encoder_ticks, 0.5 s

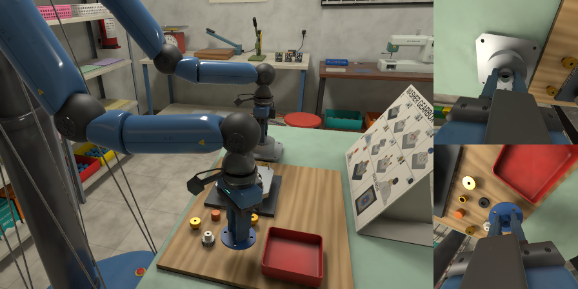R joints 6 18 77 0 -95 -41, 545 -261 923, -1 1 -100, 58 -81 -1, 23. L joints 4 28 59 0 -86 -16, 597 248 906, 0 0 -100, -22 -98 0, 34. Torso joints 825. Base. Camera 577 -752 1367, -13 89 -44, 99 13 -3
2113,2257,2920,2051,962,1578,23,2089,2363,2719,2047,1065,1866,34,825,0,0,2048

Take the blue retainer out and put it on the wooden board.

2135,2270,2800,2048,1072,1556,0,2088,2361,2724,2047,1062,1867,24,825,0,0,2048
